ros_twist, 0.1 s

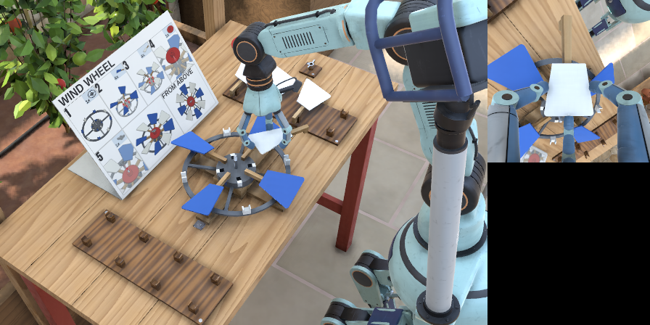R 386 85 141, -20 9 -98, -42 89 17, 69, tips 0 -43 147, 37 22 147, -37 21 146. Base. Camera -113 916 1157, 37 -54 -75, -84 -55 -2

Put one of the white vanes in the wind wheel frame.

twist: {linear: {x: -0.037, y: 0.185, z: 0.024}, angular: {x: 0.01, y: 0.14, z: 1.59}}
gripper: {position: 0.054}
thumb: {thumb_x: 0.000, thumb_y: 0.000, thumb_z: 0.000}
index: {index_x: 0.000, index_y: 0.000, index_z: 0.000}
middle: {middle_x: 0.000, middle_y: 0.000, middle_z: 0.000}
cmd_vel: {linear: {x: 0.000, y: 0.000}, angular: {z: 0.00}}
